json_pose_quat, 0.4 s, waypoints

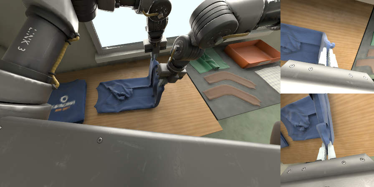R 404 -75 226, 1 21 -98, 24 -95 -20, 6. L 587 -30 233, 12 -8 -99, 22 -97 11, 7. Base. Head 6 60. Camera 116 6 618, 49 5 -87, 10 -99 0
{"right": {"position": [0.404, -0.075, 0.226], "rotation": [0.102, -0.987, -0.121, -0.015], "gripper": 0.006}, "left": {"position": [0.587, -0.030, 0.233], "rotation": [0.049, 0.990, 0.116, 0.056], "gripper": 0.007}, "base": [0.000, 0.000, 0.000], "head": [0.100, 1.051]}

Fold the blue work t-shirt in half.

{"right": {"position": [0.389, -0.026, 0.256], "rotation": [0.102, -0.987, -0.126, -0.014]}, "left": {"position": [0.571, 0.028, 0.263], "rotation": [0.042, 0.990, 0.123, 0.056]}, "base": [0.000, 0.000, 0.001], "head": [0.098, 1.051]}
